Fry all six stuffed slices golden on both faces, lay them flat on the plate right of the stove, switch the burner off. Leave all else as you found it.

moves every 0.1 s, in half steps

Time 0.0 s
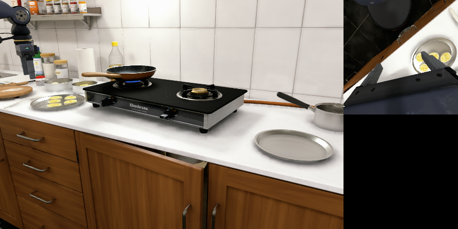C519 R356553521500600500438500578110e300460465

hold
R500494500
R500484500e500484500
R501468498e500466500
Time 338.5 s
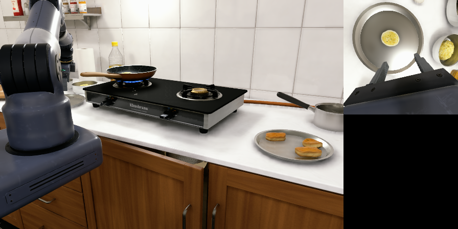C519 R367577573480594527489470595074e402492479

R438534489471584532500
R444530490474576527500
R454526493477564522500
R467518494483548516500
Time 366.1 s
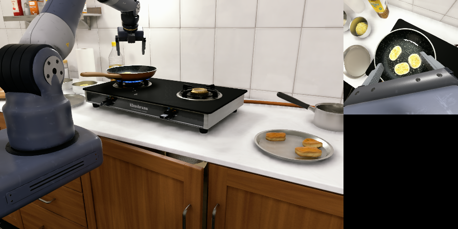C519 R453538572489587548597500522104e440463463

hold
hold
hold
hold
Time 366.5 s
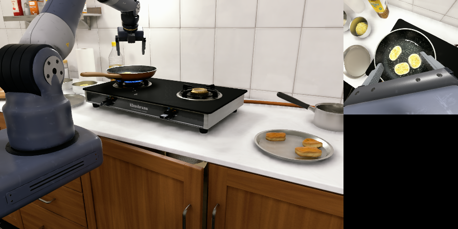C519 R453538572489587548597500522104e440463463

hold
hold
hold
hold
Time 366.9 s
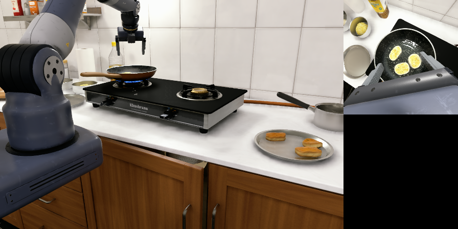C519 R453538572489587548597500522104e440463463

hold
hold
hold
hold
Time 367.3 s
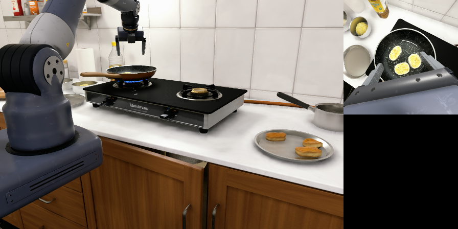C519 R453538572489587548597500522104e440463463

hold
hold
hold
hold
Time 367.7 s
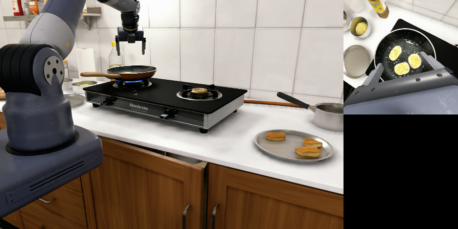C519 R453538572489587548597500522104e440463463

hold
hold
hold
hold
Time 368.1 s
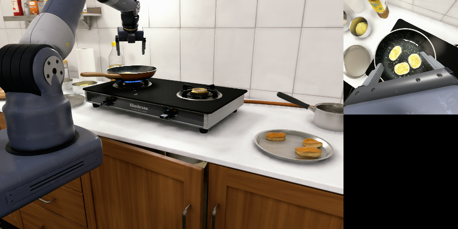C519 R453538572489587548597500522104e440463463

hold
hold
hold
hold
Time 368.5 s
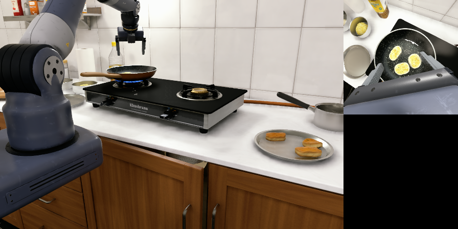C519 R453538572489587548597500522104e440463463

hold
hold
hold
hold
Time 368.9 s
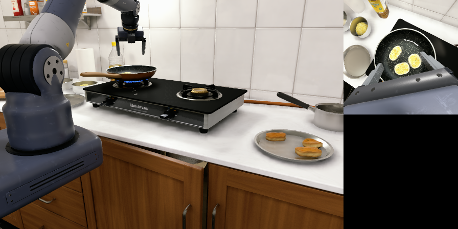C519 R453538572489587548597500522104e440463463

hold
hold
hold
hold
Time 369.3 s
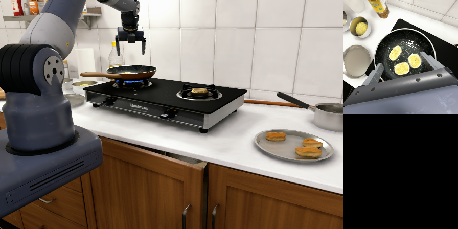C519 R453538572489587548597500522104e440463463

hold
hold
hold
hold
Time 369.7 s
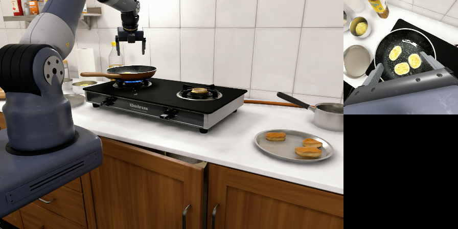C519 R453538572489587548597500522104e440463463

hold
hold
hold
hold
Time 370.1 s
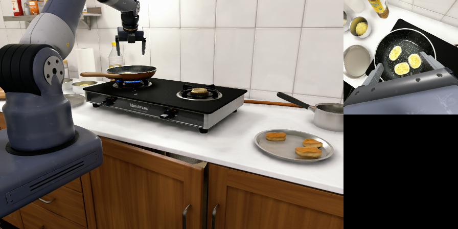C519 R453538572489587548597500522104e440463463

hold
hold
hold
hold
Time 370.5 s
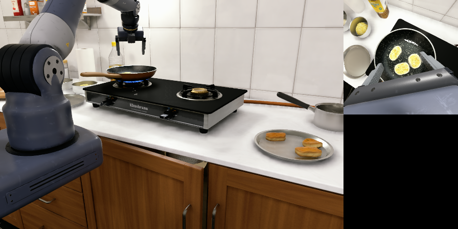C519 R453538572489587548597500522104e440463463

hold
hold
hold
hold
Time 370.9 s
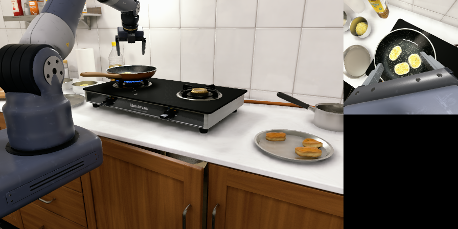C519 R453538572489587548597500522104e440463463

hold
hold
hold
hold
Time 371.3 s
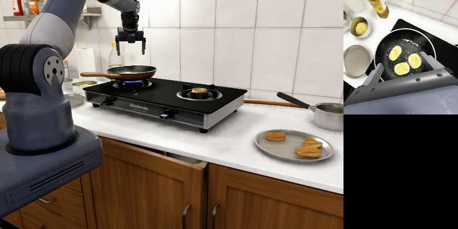C519 R453538572489587548597500522104e440463463

hold
hold
hold
hold
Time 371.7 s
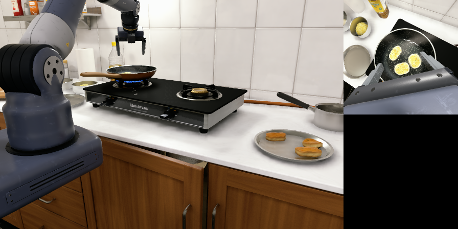C519 R453538572489587548597500522104e440463463

hold
hold
hold
hold
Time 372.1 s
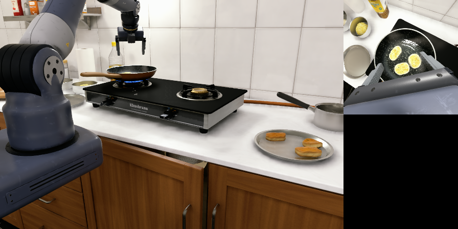C519 R453538572489587548597500522104e440463463

hold
hold
hold
hold
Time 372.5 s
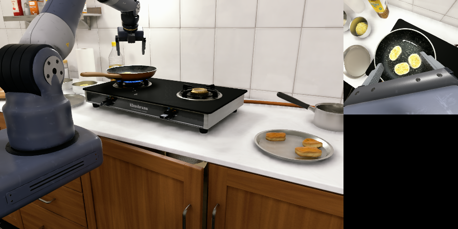C519 R453538572489587548597500522104e440463463

hold
hold
hold
hold
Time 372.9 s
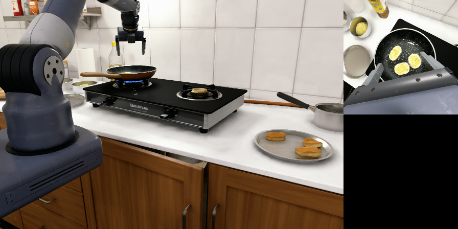C519 R453538572489587548597500522104e440463463

hold
hold
hold
hold
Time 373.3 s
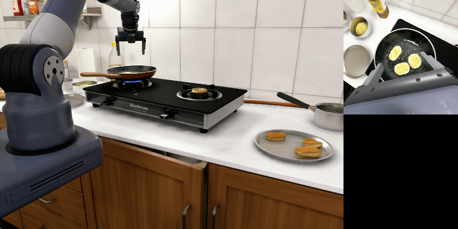C519 R453538572489587548597500522104e440463463

hold
hold
hold
hold
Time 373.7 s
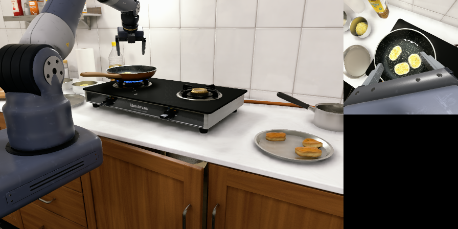C519 R453538572489587548597500522104e440463463

hold
hold
hold
hold
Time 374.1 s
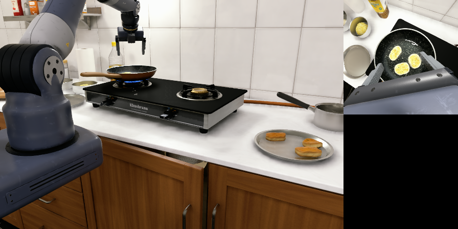C519 R453538572489587548597500522104e440463463

hold
hold
hold
hold
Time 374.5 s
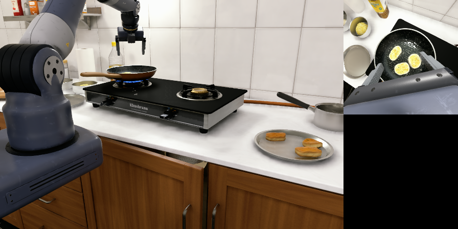C519 R453538572489587548597500522104e440463463

hold
hold
hold
hold
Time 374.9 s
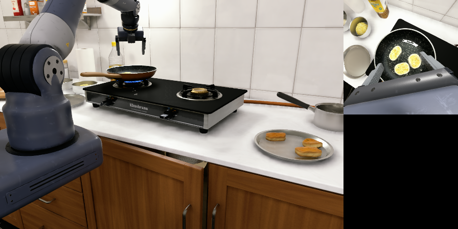C519 R453538572489587548597500522104e440463463

hold
hold
hold
hold
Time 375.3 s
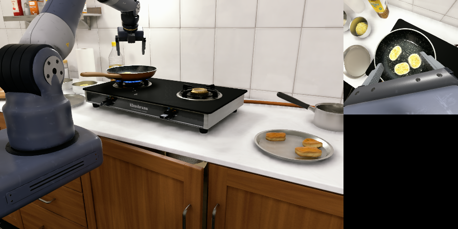C519 R453538572489587548597500522104e440463463

hold
hold
hold
hold
